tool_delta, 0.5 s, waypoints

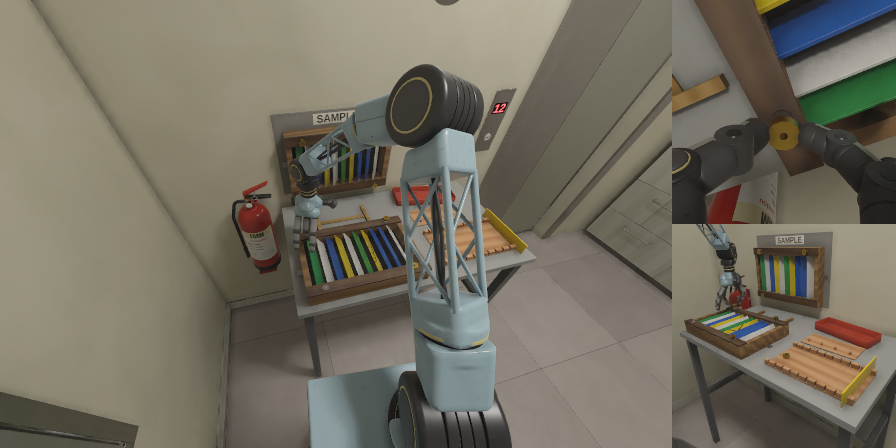R -98 701 687, -1 100 0, -21 0 -98, 20, tips 0 -23 175, 30 94 177, 0 21 178, -30 94 177. Base. Camera 795, 0 70 71, 100 0 0

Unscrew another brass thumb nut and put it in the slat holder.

R504499485500500505485t500514495i500500500m500478491r500500500 B500500500
